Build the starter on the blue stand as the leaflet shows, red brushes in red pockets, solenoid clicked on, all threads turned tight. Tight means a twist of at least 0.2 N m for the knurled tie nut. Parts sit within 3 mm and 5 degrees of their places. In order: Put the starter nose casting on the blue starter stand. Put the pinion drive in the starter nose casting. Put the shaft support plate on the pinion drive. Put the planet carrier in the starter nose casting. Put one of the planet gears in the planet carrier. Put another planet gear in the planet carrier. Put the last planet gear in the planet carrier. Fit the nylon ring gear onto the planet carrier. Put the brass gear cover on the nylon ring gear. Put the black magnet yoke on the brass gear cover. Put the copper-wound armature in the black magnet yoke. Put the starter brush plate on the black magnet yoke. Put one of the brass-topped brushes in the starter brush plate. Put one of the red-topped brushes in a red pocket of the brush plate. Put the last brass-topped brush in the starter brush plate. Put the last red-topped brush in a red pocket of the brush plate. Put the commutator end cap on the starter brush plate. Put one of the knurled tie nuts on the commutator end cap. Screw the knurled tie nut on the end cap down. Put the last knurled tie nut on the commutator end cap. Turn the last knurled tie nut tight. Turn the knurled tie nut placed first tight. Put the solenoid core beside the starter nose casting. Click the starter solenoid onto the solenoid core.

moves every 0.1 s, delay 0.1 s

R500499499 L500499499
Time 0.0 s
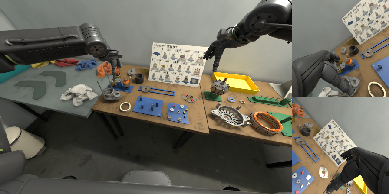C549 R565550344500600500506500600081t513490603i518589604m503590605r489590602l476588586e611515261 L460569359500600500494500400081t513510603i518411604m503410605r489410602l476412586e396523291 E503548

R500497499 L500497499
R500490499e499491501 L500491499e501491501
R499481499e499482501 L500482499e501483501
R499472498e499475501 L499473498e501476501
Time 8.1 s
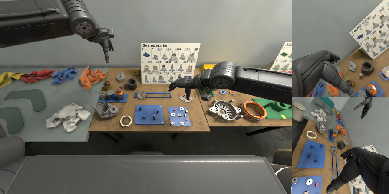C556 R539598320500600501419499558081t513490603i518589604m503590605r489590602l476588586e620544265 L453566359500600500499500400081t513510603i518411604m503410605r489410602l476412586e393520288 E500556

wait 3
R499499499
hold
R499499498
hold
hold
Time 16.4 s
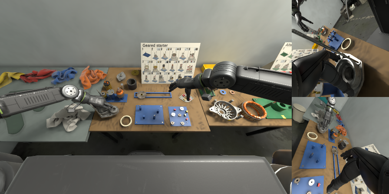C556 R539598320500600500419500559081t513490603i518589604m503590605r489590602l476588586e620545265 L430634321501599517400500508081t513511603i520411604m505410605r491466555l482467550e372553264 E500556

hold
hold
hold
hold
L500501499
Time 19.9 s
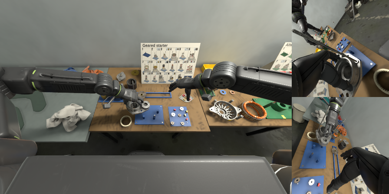C556 R539598320500600500419500559081t513490603i518589604m503590605r489590602l476588586e620545265 L482614317499599517400499502075t513503605i520415605m505415606r492465547l482465543e392544294 E500556

L543510496
L527519498
L512521498500499499500e514515508
L503515499
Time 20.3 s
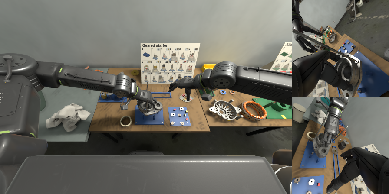C556 R539598320500600500419500559081t513490603i518589604m503590605r489590602l476588586e619545265 L498616316499598517400499502075t513503605i520415605m505415606r492465547l482465543e405548303 E500556

L499509499
L499503499
hold
hold
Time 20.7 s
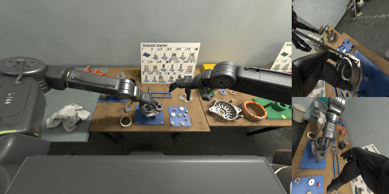C556 R539598320500600500419500559081t513490603i518589604m503590605r489590602l476588586e620545265 L499620316499599517400499501075t513503605i520415605m505415606r492465547l482465543e407550304 E500556

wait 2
L499498498500500499500
Li497530501r499499500
L498498498501500497500
L496498498502501496500
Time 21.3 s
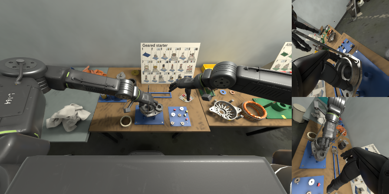C556 R539598320500600500419500559081t513490603i518589604m503590605r489590602l476588586e620545265 L499620316500599517400500501075t513503605i520415605m505415606r492465547l482465543e407550304 E500556

L496498497502501496500
hold
L499500498
L499503499
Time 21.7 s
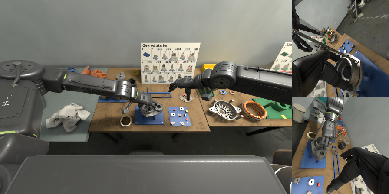C556 R539598320500600500419500559081t513490603i518589604m503590605r489590602l476588586e620545265 L498620316504598519400503502075t513503605i520415605m505415606r491464547l482465543e404552302 E500556

L499505499
L499505499
L500505498
L500505498
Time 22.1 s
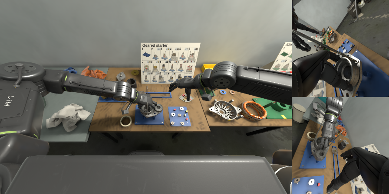C556 R539598320500600500419500559081t513490603i518589604m503590605r489590602l476588586e620545265 L498622316504598519400503502075t513503605i520415605m505415606r491464547l482465543e404553302 E500556

L500505498
L499505499
L499505499
L499505499
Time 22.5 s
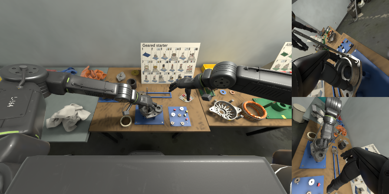C556 R539598320500600500419500559081t513490603i518589604m503590605r489590602l476588586e620545265 L498625316504598519400503502075t513503605i520415605m505415606r491464547l482465543e405555302 E500556

L499505499
L500505499m501526497
L500505498
L500505498
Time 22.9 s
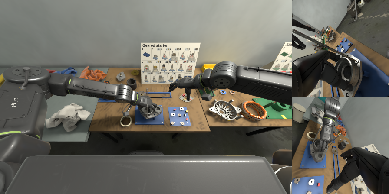C556 R539598320500600500419500559081t513490603i518589604m503590605r489590602l476588586e620545265 L498627316504598519400503502075t513503605i520415605m505415606r491464547l482465543e405557302 E500556

L499505498
L499505499
L499505499
hold
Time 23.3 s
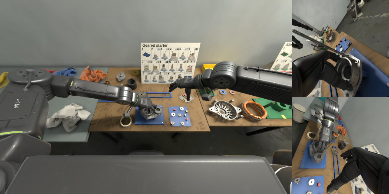C556 R539598320500600500419500559081t513490603i518589604m503590605r489590602l476588586e620545265 L498630316504598519400503502075t513503605i520415605m505415606r491464547l482465543e405558302 E500556

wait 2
L499501499t501472500i498517502m501515500
Lt500497500i500502500m500501500
Lt500501500i500499500m500499500
L499500499t500501500i500498500m500498500
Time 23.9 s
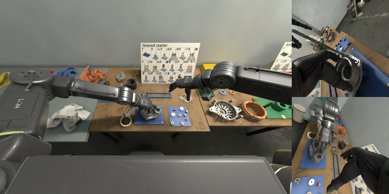C556 R539598320500600500419500559081t513490603i518589604m503590605r489590602l476588586e619545265 L498630316504598519400503502077t513504605i520415605m505415606r491464547l482465543e405559302 E500556

Lt500501500i500498500m500498500
Lt500501500i500499500
Lt500502500i500499500
hold
L499499499
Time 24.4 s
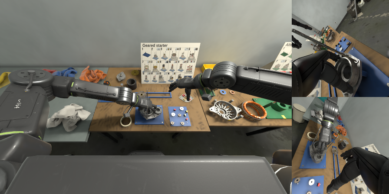C556 R539598320500600500419500559081t513490603i518589604m503590605r489590602l476588586e620545265 L498631316504598519400504502081t513507604i521411604m505412606r491464547l482465543e405559302 E500556

L499497499
L499490499
L498483499
L488479499
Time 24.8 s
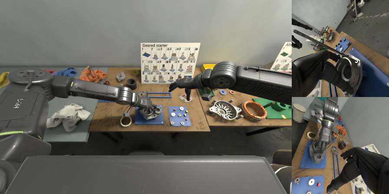C556 R539598320500600500419500559081t513490603i518589604m503590605r489590602l476588586e620545265 L498630316504598519400504502081t513508604i521410604m505412606r491464547l482465543e405558302 E500556

L476479499t500501500r500500502l500501503
L464485499t500502499m500499500r500500503e473477483
L460493499r500501503e473479481
L465498499t500502499r501502505l501502503e477486482
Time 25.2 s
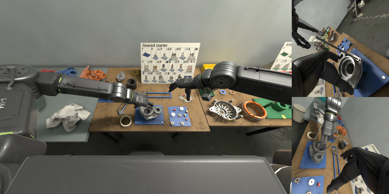C556 R539598320499600500419499559081t513490603i518589604m503590605r489590602l476588586e619545265 L491623316504598519400504502081t513508604i521411604m505411606r491464549l481466545e398552299 E500556

L474500499l501501503e484489487
L485500499i499500500r500501504e490493492
Le496496497
Ll500500501
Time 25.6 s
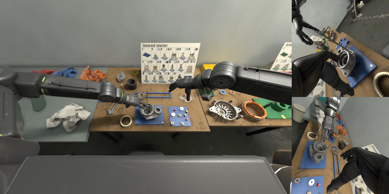C556 R539598320500600500419500559081t513490603i518589604m503590605r489590602l476588586e620545265 L481622316504598519400504502081t513510603i520411604m505411606r492466554l482467549e392548293 E500556

Lr500500501l500500501
hold
hold
hold
hold
L499500499
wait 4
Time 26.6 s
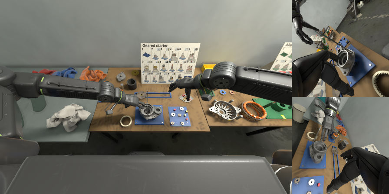C556 R539598320500600500419500559081t513490603i518589604m503590605r489590602l476588586e620545265 L481623316504598519400504502081t513510603i520411604m505411606r492466555l482467550e391548293 E500556

Li499500500m500505500
Li497500500m499526496
Li495500500m499546478
Li495500500m500544463
Li496500500m501526465
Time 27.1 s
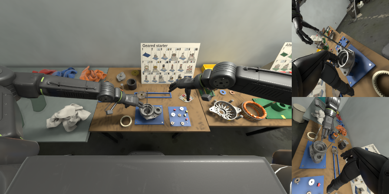C556 R539598320500600500419500559081t513490603i518589604m503590605r489590602l476588586e620545265 L481623316504598519400504502069t513510603i516411604m504447594r492466555l482467550e391548293 E500556

Lm500509480
Lm500502494
Lm500501495
hold
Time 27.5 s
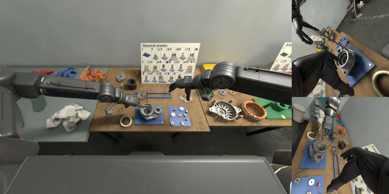C556 R539598320500600500419500559081t513490603i518589604m503590605r489590602l476588586e620545265 L481623316504598519400504502061t513510603i513411604m505463566r492466555l482467550e391548293 E500556

hold
Ri499500500m500494500r500499500
Ri498500500m500472495r500483501l501493503
Ri496500500m501453477r501456489l503469505
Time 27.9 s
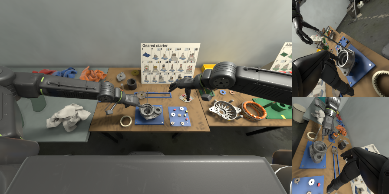C556 R539598320500600500419500559081t513490603i517589604m503586605r489589602l476588586e620545265 L481623316504598519400504502061t513510603i513411604m505464563r492466555l482467550e391548293 E500556

Ri496500500m502456463r502447464l506449489
Rm502475466r502462455l505453465
Rr501486465l504476460
Rm500498493l501496474
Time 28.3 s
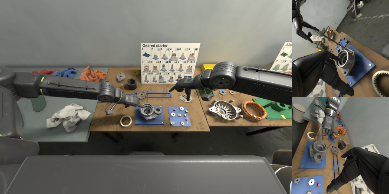C556 R539598320500600500419500559061t513489603i513588604m505538569r491533565l483533567e620545265 L481623316504598519400504502061t513510603i513411604m505464563r492466555l482467550e391548293 E500556

Rm500499495l500501493
Rl500500498
R496502501500499499500t500501500i500501500r500500499 L497497501500498500500t500490502i500510502
R490507505501497499500 L490491505500494500500t500484502i500515502
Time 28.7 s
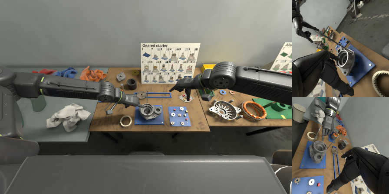C556 R539598320500600500419500559060t513489603i513588604m505536563r491533556l482533551e620545265 L481623316504598519400504502060t513510603i513411604m505464563r492466555l482467550e391548293 E500556

R480515512502493499500 L481486510500489501500t500484501i500515501
R470523519503489499500 L471482516500485501500t500489500i500511500
R462530525504487499500 L464480520499481501500i500504500
R457534528504486499500 L460480522499479500500t500488499i500512499m500500499r500500499
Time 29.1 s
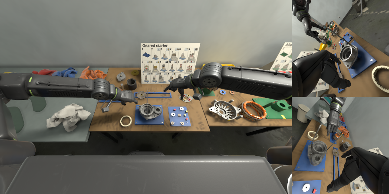C556 R532604325501600502414500551059t513491603i513589604m505536562r491533556l482533551e616546274 L473618321500598519401503488034t513493605i513429606m505464563r492466555l482467550e387546289 E500556

R455536529505485499500 L459481522499478500500t500497500i500501500m500499500r500500501
R455536529505484499500 L458484523499478501500t500497500i500503500m500499500r500500501
R455536529506484499500 L458488524500479501500m500500501r500500501
R456536530506484499500 L457493524500479501500
